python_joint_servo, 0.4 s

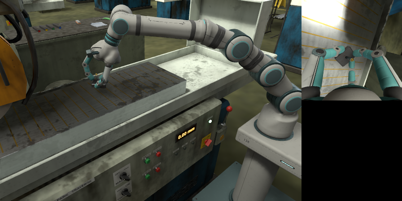R joints 35 45 -2 41 -3 69 66, 647 -537 1158, 35 -30 -89, -23 -95 23, 35, tips 0 -35 179, 12 7 171, -28 16 178. Camera 998 258 1584, -54 -65 -54, -77 64 0
arm.servo_j([0.610, 0.777, -0.037, 0.720, -0.048, 1.206, 1.152])
arm.gripper.move(0.035)
arm.move_thumb(0.000, -0.035, 0.179)
arm.move_index(0.012, 0.007, 0.171)
arm.move_middle(-0.028, 0.016, 0.178)

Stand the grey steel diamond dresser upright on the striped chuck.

arm.servo_j([0.595, 0.784, -0.005, 0.747, -0.055, 1.134, 1.171])
arm.gripper.move(0.021)
arm.move_thumb(0.001, -0.026, 0.175)
arm.move_index(0.014, 0.008, 0.172)
arm.move_middle(-0.020, 0.006, 0.174)
